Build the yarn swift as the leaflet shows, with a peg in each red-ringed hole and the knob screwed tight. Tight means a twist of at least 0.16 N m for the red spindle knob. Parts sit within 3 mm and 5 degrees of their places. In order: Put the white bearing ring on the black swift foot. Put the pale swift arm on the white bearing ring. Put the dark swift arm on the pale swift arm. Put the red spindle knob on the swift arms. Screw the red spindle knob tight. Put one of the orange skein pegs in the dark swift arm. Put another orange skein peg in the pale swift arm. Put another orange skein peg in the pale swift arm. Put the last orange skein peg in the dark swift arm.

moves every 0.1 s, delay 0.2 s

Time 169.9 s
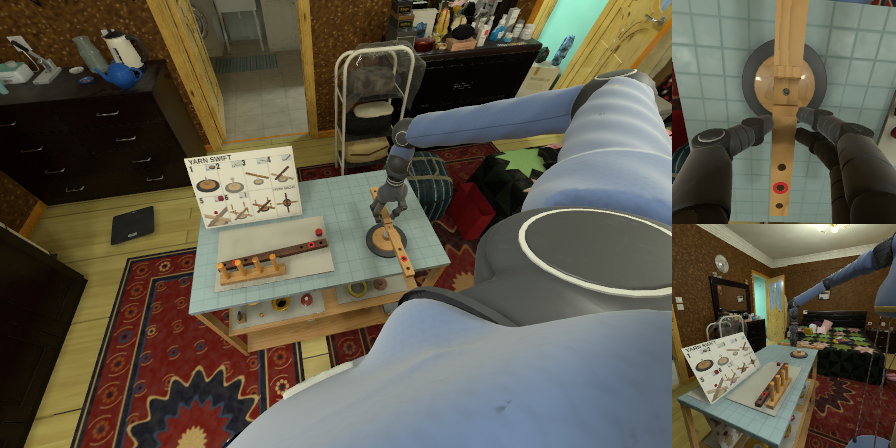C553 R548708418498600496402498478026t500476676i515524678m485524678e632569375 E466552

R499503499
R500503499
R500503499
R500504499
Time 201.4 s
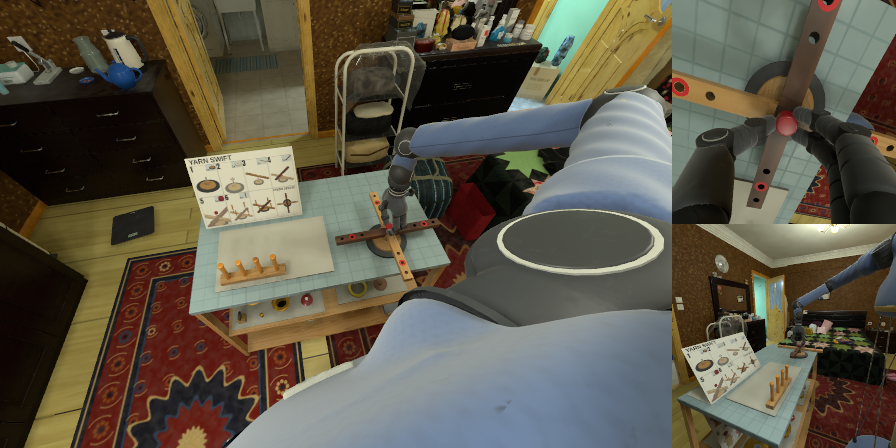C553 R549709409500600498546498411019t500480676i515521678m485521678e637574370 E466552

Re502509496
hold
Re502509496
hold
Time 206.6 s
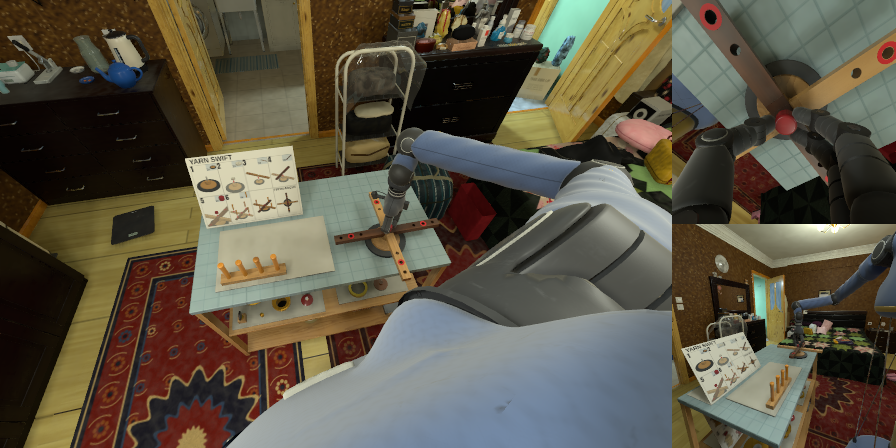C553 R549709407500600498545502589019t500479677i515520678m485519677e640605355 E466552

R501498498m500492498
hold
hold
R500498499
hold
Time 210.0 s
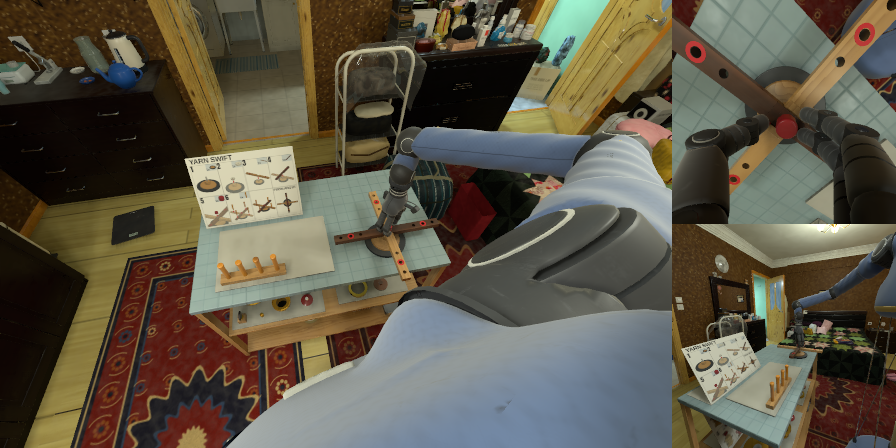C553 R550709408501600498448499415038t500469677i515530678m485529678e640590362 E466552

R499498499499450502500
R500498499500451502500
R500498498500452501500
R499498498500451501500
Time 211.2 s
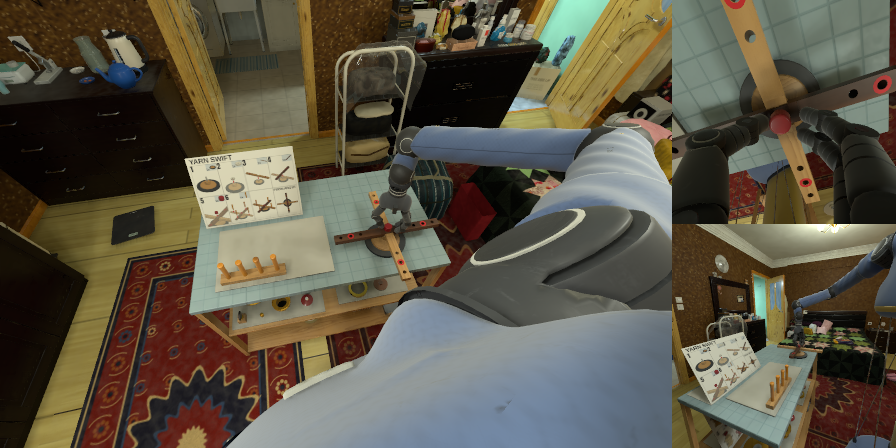C553 R550709408500600498600500501038t500469677i515530678m485529678e640587363 E466552

R500498498499457501500
R500498498500465501500
R500498498500479501500
R499498499500492500500
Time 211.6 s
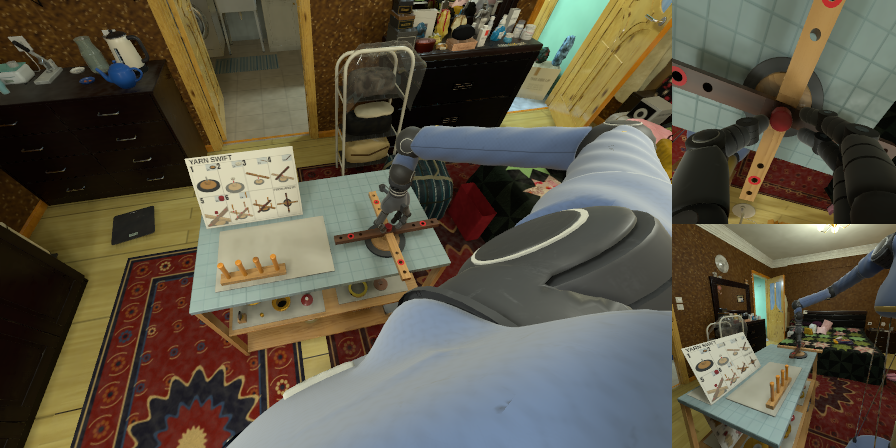C553 R550708408501600498579501561038t500469677i515530678m485529678e640586363 E466552

hold
R499499499500500500500
hold
hold
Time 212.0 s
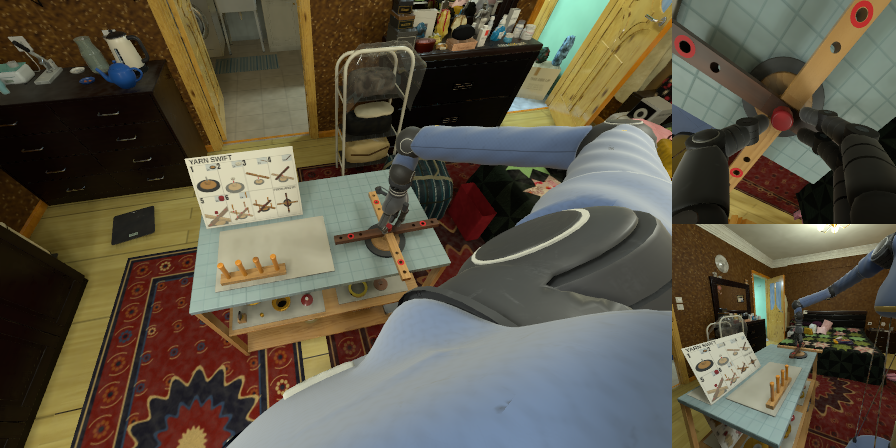C553 R550708408501600498571501571038t500469677i515530678m485529678e640586364 E466552

R498498499
R497499499
R496499499
R496499499
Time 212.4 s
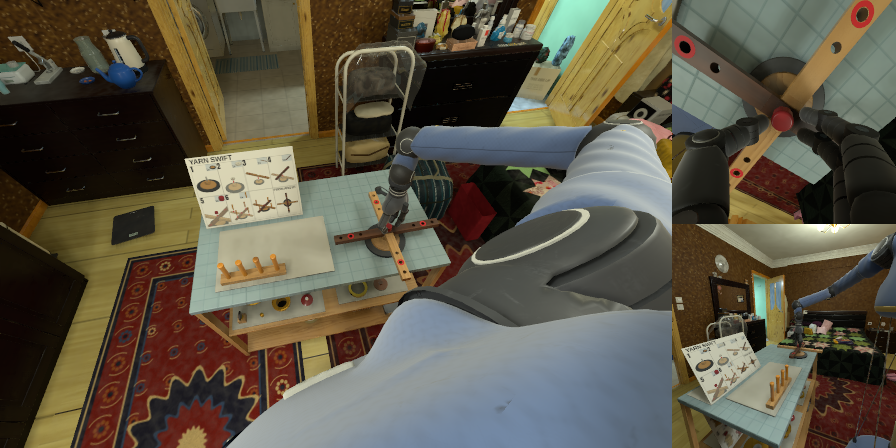C553 R549709408500600498571501571038t500469677i515530678m485529678e640587364 E466552

R497499499
hold
hold
R499498499
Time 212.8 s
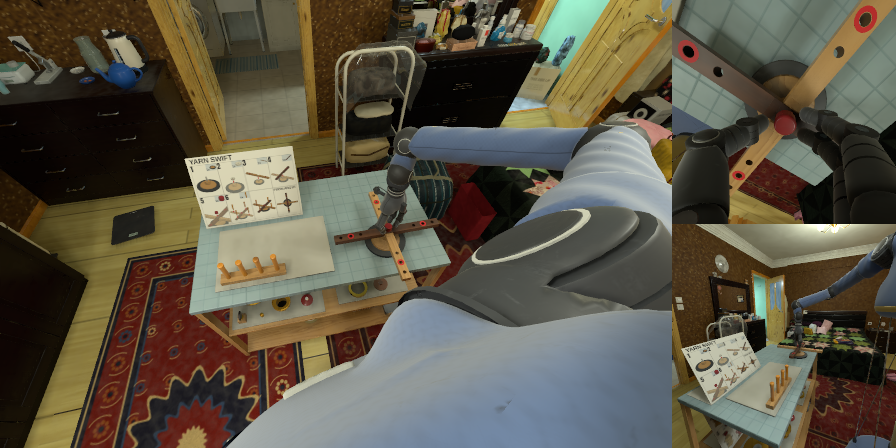C553 R548709408501600498571501571038t500469677i515530678m485529678e639588364 E466552

hold
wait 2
Rt500506500i500494500m500496501
hold
Rt500506500i500494500m500496501
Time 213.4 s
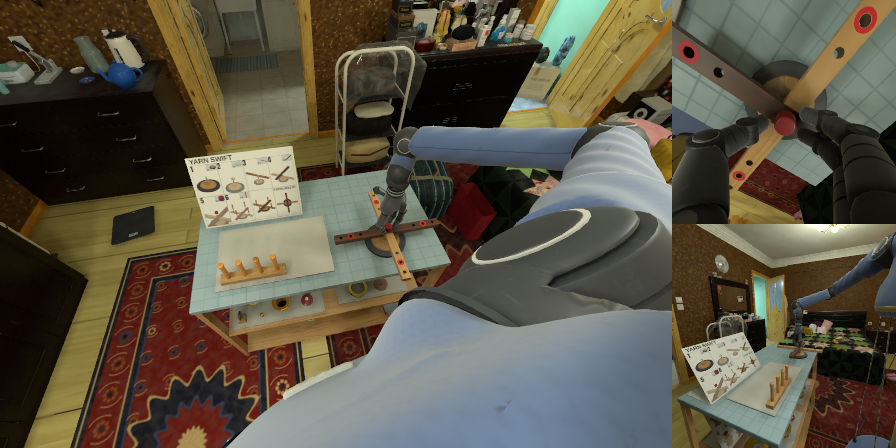C553 R548709408501600498571501571037t500470677i515529678m485529678e639588364 E466552

Rt500506500i500494500m500494500
Rt500506500i500494500m500494500
R500498499500501500500t500506500i500494500m500493500
R500498499500502500500t500500499i500494500m500494500
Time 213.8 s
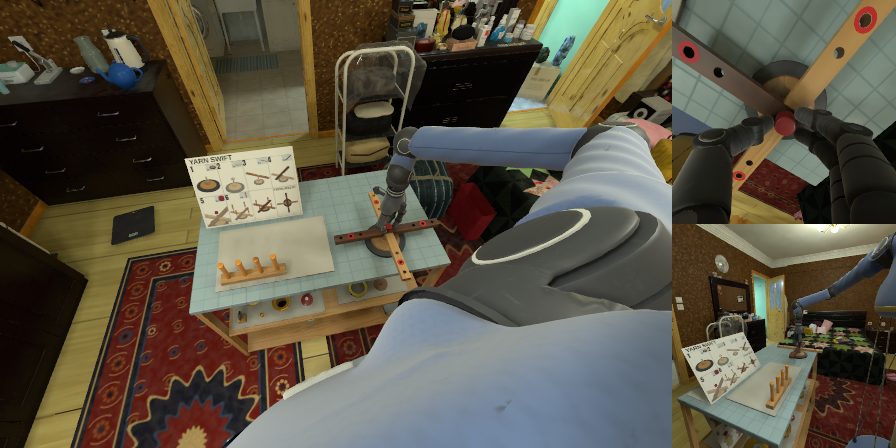C553 R548709408501600498571501571023t500477677i515521678m485523679e639588364 E466552

R500499499500504500500t500505498i500497498m500497498
R500499499500512500500t500510496i500494497m500494497
R499499499501523499500t500516494i500491496m500491496
R499498499501536499500t500516494i500490496m500490496
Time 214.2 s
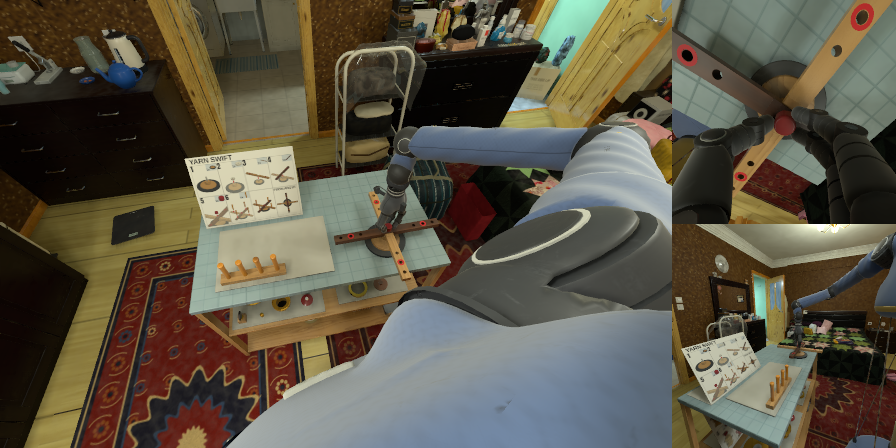C553 R548709408500600497576501565020t500477677i515519678m485521678e639588364 E466552

R500498499501545499500
R500498499501549499500
R500498499501549498500
R500498499500550498500
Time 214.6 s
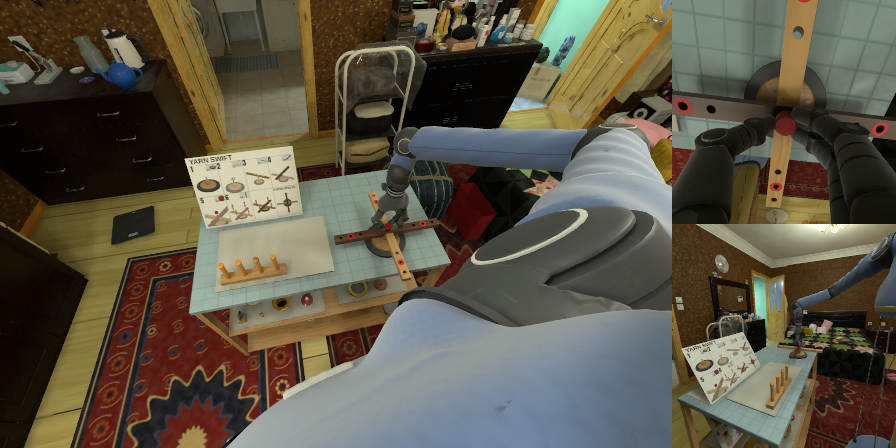C553 R548709408500600498599500511019t500478676i515519678m485520678e639589363 E466552

R500498499500550499500
R500498499501551499500
R500498499501551498500
R500498498501551498500
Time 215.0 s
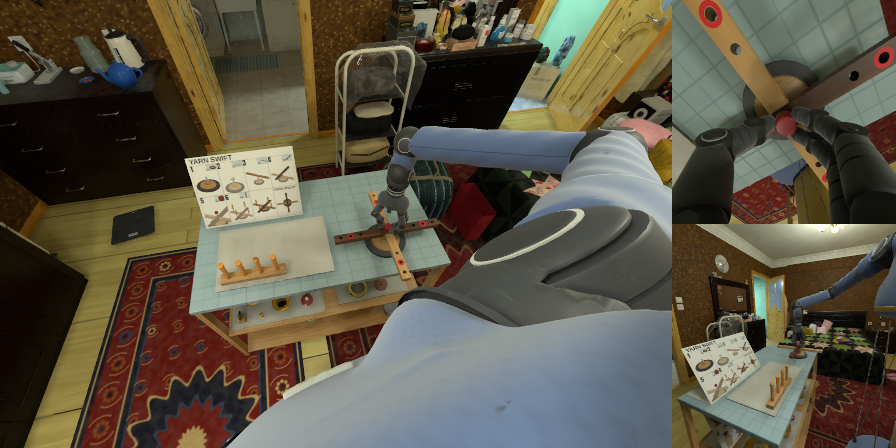C553 R548709408500600498582499442019t500479676i515519678m485521678e639590363 E466552

R500498498500550498500
R500498498500550499500
R500498498501550499500
R500498498501550498500
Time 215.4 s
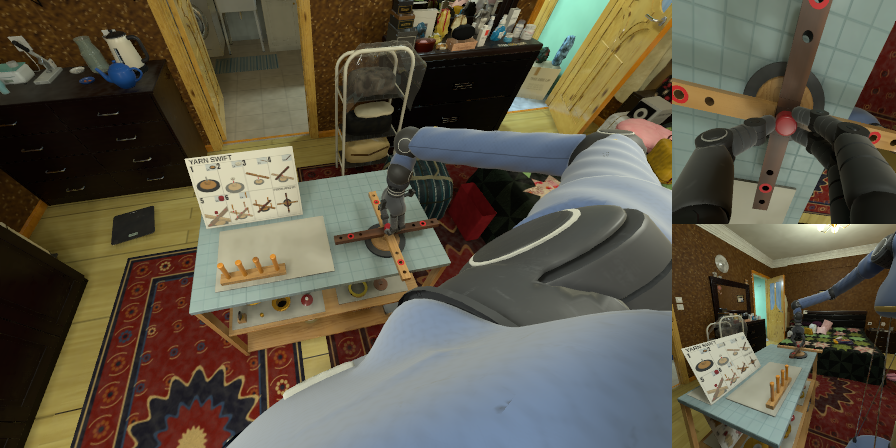C553 R548709408500600498523498403019t500479676i515519678m485521678e639591362 E466552

R500498498500550498500
R499498498500550499500
R499498498501550499500
R499498498501549499500
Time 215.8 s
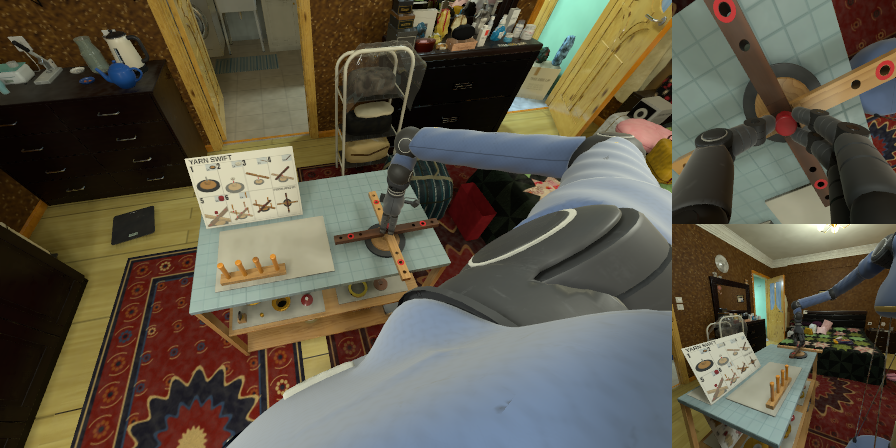C553 R549709408501600498451498413019t500479676i515519678m485520678e639593362 E466552

R499498498500550499500
R499498498500550499500
R499498498501550498500
R498498498501550498500
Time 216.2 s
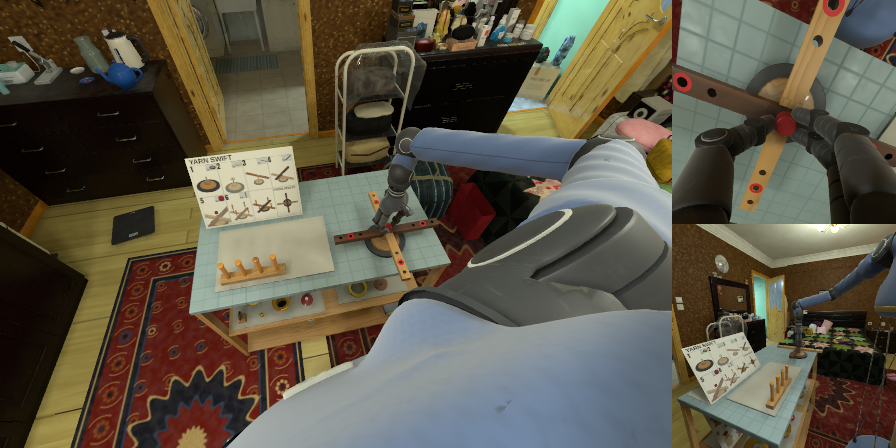C553 R549709408500600498406499466019t500479676i515519678m485520678e640594361 E466552

R498498499501549499500
R498498499501550499500
R499497499501551499500
R498498499500551499500
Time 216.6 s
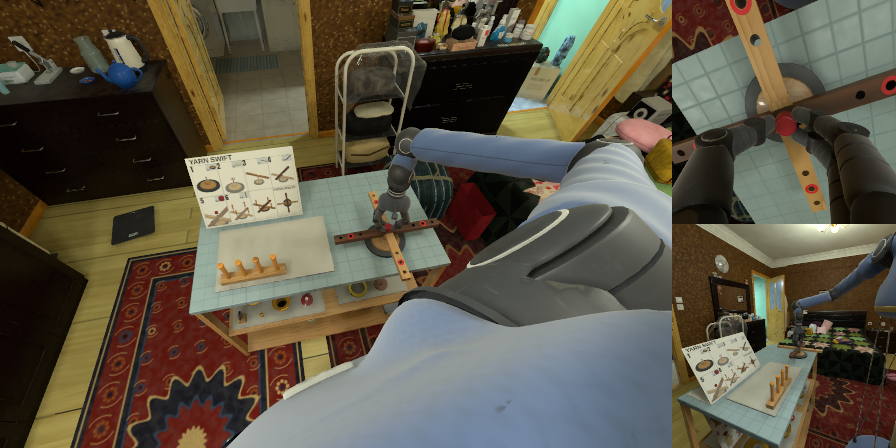C553 R549709408501600498407501536019t500478676i515519678m485520678e640596360 E466552

R498498499500551499500
R498497499501550499500
R499498499501551498500
R499498500501546499500e499498502
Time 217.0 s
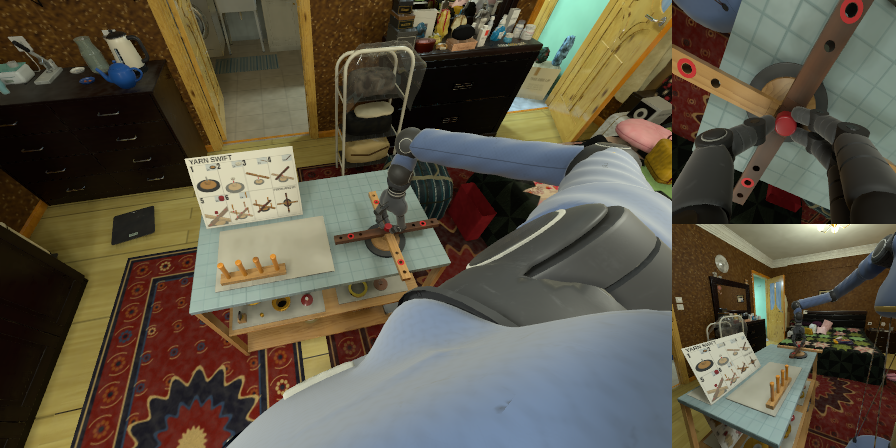C553 R548709407500600498455502589019t500478677i515519678m485520678e639598359 E466552

R499498500501538499500e500488506
R499497500500526499500e500486507
R499497500500512500500
hold
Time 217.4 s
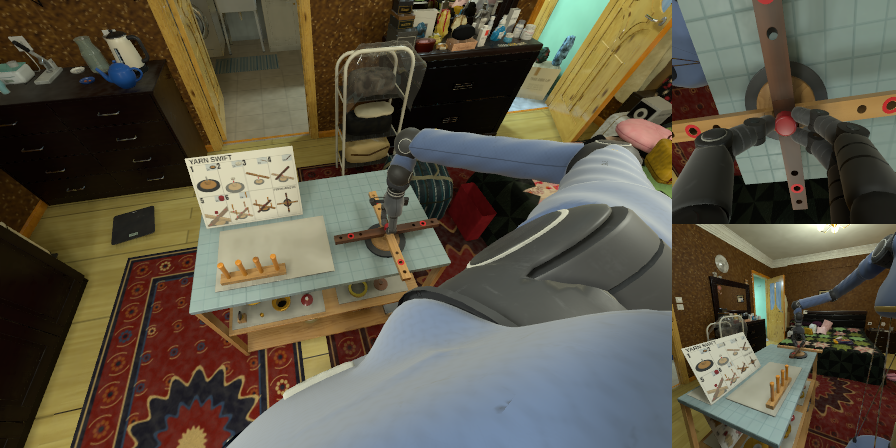C553 R548709408501600498508502600019t500478677i515519678m485520678e639595361 E466552

R500498499
hold
Rt500508497i500495498m500495498
Rt500501500i500499500m500499500e500495502
R500498499500494500500t500499500i500501500m500501500e500491504
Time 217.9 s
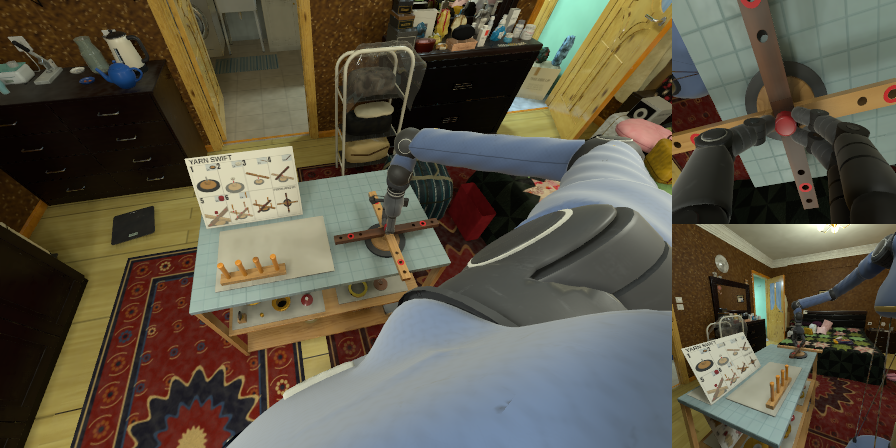C553 R548709408500600498511502599019t500478677i515519678m485520678e639594361 E466552

R500498499500483500500t500498500i500503500m500503500
R500498499500471501500t500497500i500504500m500504500
R501498499499460501500t500494499i500508500m500508500e501494502
R501498499499453501500t500492499i500508500
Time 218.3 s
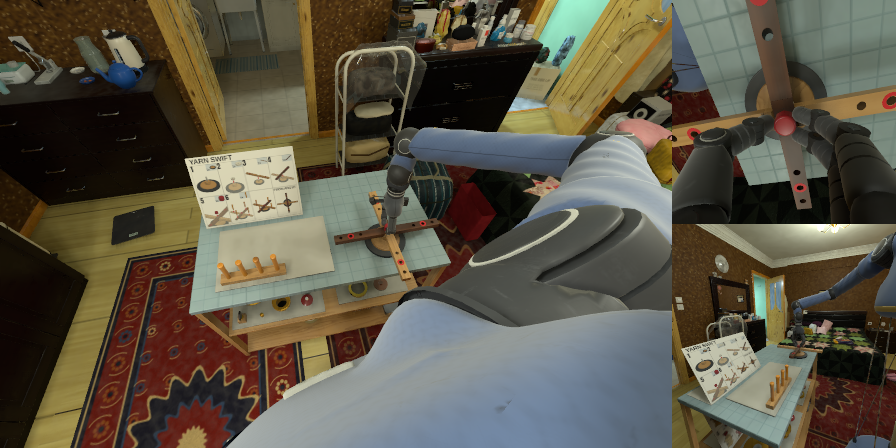C553 R548709408501600498495502600024t500475677i515521678m485522678e639591362 E466552

R500498499499451501500t500494499
R500499498500450501500t500498500
R500498499500450502500
R500498499499450502500
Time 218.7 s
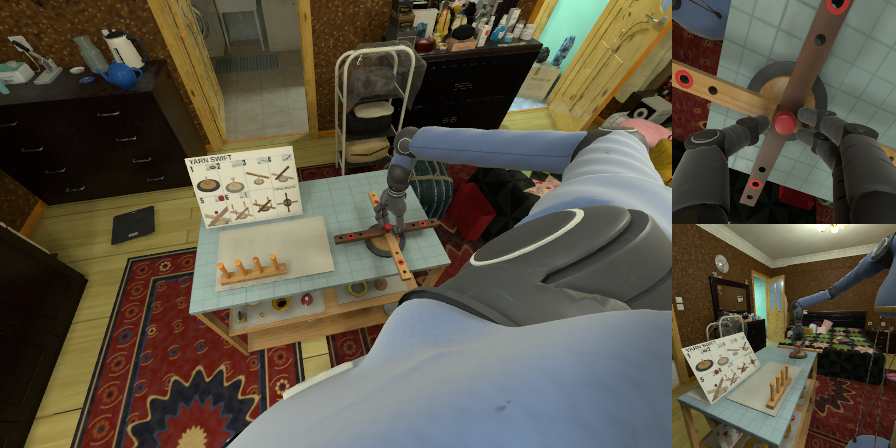C553 R548709408501600498434502575038t500468676i515529678m485529678e639589363 E466552

R500498500499450501500
R500499500500450501500
R499498499500451501500
R500498499500451501500
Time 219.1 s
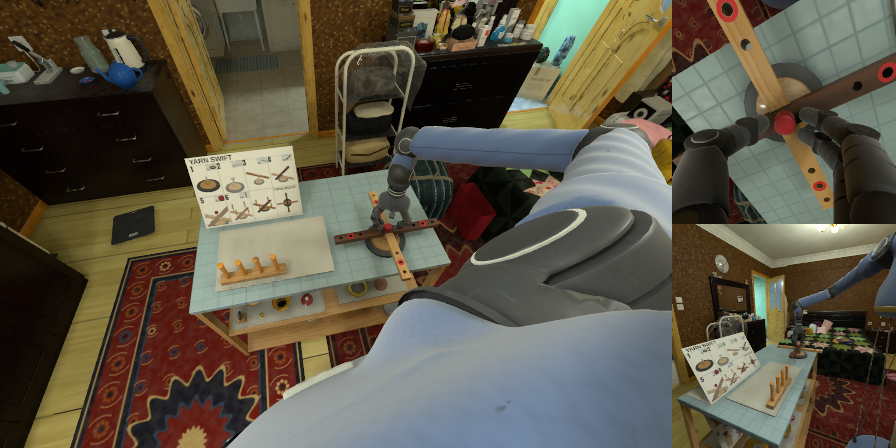C553 R549709408501600498401501512038t500469676i515529678m485529678e639588364 E466552

R500498499499450501500
R500498499499450501500
R499498499499450501500
R499498499500450501500
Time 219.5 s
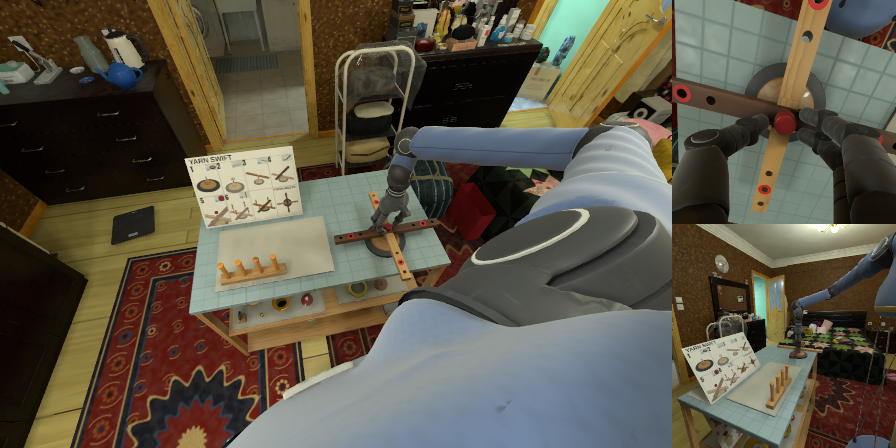C553 R549709408501600498417499444038t500469676i515529678m485529678e639588364 E466552

R499498499500451502500
R499498499499451502500e500495502
R499499499499450501500
R498499499500450501500
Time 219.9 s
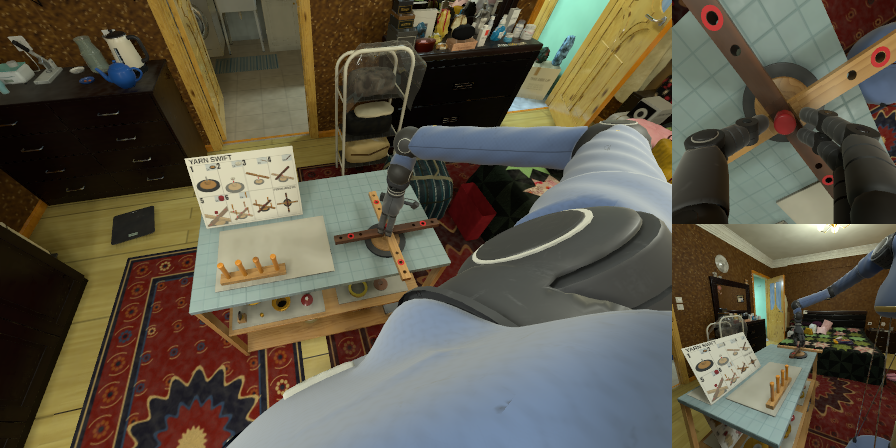C553 R548709408500600498474498404038t500469676i515529678m485529678e639586365 E466552

R499498499500450502500
R500498498500450502500
R499498498499450501500
R499499498499451501500
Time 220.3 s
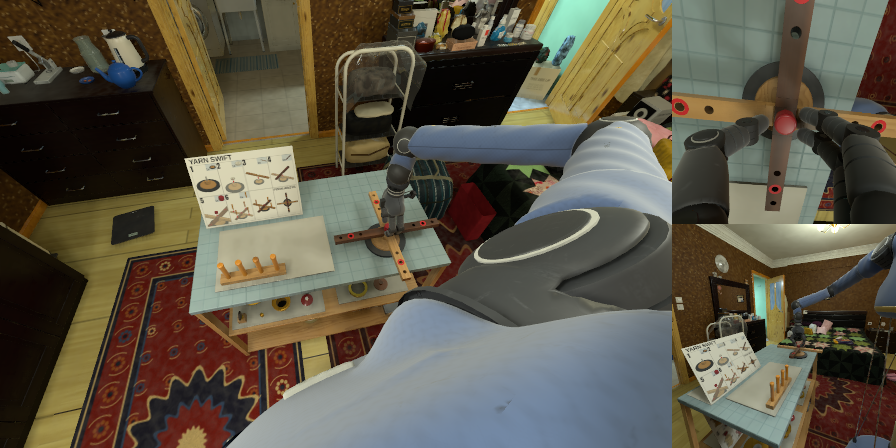C553 R548709409500600498544498410038t500469676i515529678m485529678e639585365 E466552

R499498499500450501500
R499498498500451502500
R499498498499450502500
R500498498499451501500
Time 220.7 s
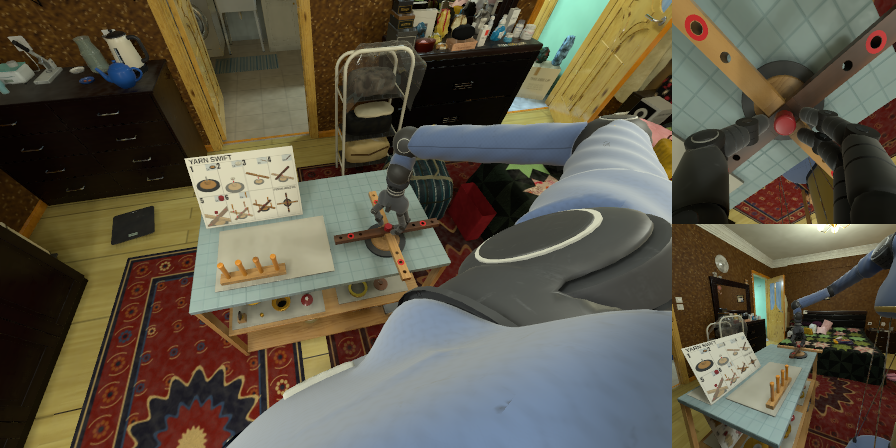C553 R548709408501600498593499462038t500469676i515529678m485529678e638585366 E466552

R500498498500450501500
R500499498500450501500
R500498498500456501500
R500498498499463501500
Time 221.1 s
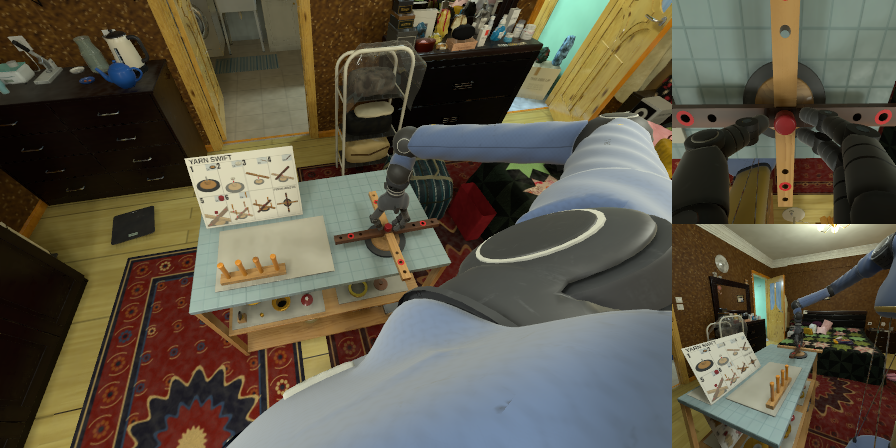C553 R548709408501600498595500532038t500469676i515529678m485529678e638584366 E466552

R500498498499476501500
R499499498500489501500
hold
R500498499
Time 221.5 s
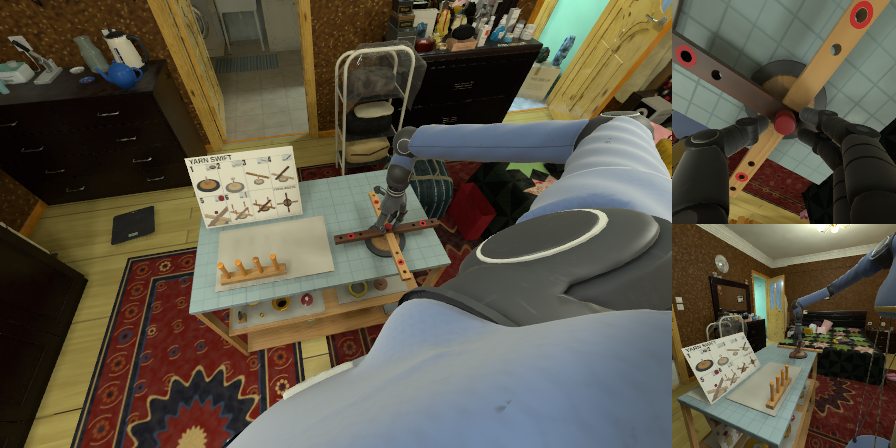C553 R548709408500600497571501571038t500469676i515529678m485529678e638583366 E466552

hold
hold
Rt500504500i500496500m500496500
hold
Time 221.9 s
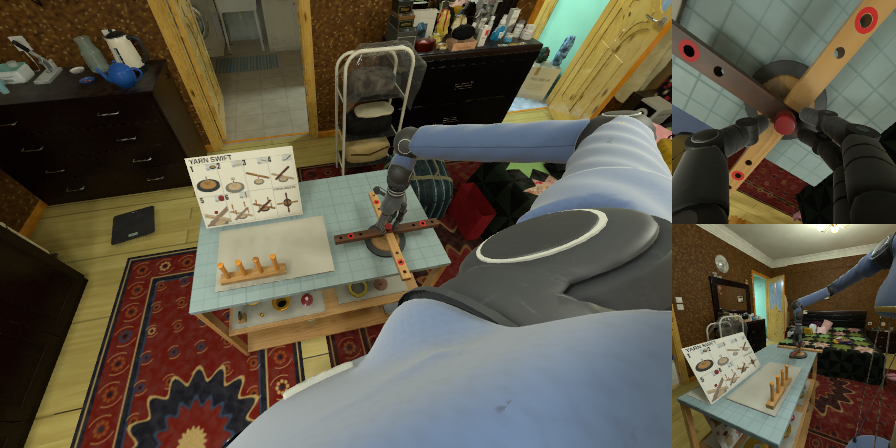C553 R548709408500600498570501571038t500469676i515529678m485529678e639583366 E466552

Rt500504500i500496500m500496500
R500498498500501499500t500504500i500496500m500496500
Rt500504500i500496500m500496500
R499499499500501500500t500504500i500496500m500496500
Rt500504500i500496500m500496500
